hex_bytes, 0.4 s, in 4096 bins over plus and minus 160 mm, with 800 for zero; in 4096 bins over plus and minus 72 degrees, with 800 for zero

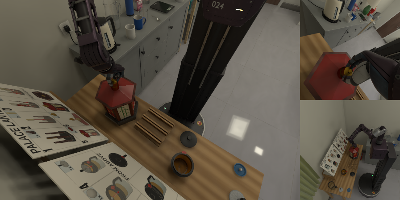R -153 476 398, -8 98 -19, 36 21 91, 23, tips 13 20 105, 20 55 105, 5 56 105, -8 33 52, -18 33 47. Base. Camera 732, 1 84 54, 100 -1 0

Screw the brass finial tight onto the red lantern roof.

7EF8027FD7F8900CADE767FC7F980580680C80780080080080180B7E47FE8087E1800800800
